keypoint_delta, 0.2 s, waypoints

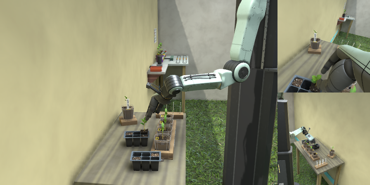R 30 484 1273, -47 88 4, 9 0 100, 9, tips 19 36 148, 21 75 150, 8 52 89, -13 48 79. Base. Camera 633, -1 27 96, 100 3 0

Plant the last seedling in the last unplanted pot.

R487522500501500505500500496t500501500i500498500m500500500r500500500 B500500500
